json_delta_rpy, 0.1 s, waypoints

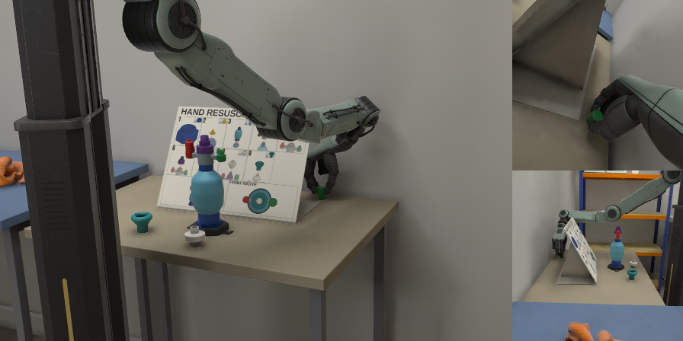R 436 551 794, 0 0 -100, -76 65 0, 18, tips 20 39 148, 31 77 150, 8 76 150, -13 48 74. Base. Camera 247 -1263 1328, 0 97 -25, 100 -1 -4

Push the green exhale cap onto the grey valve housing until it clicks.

{"arm": {"position": {"x": 0.2, "y": 0.3, "z": 4.2}, "rotation": {"roll": 0.3, "pitch": -0.3, "yaw": -0.4}, "grip": 0.04, "thumb": {"thumb_x": 2.3, "thumb_y": 27.5, "thumb_z": -10.8}, "index": {"index_x": -2.0, "index_y": -15.0, "index_z": -5.0}, "middle": {"middle_x": -0.4, "middle_y": -15.1, "middle_z": -6.1}, "ring": {"ring_x": 0.0, "ring_y": 1.0, "ring_z": -4.1}}, "base": {"forward": -0.2, "left": 0.0, "turn_left": 0.0}}
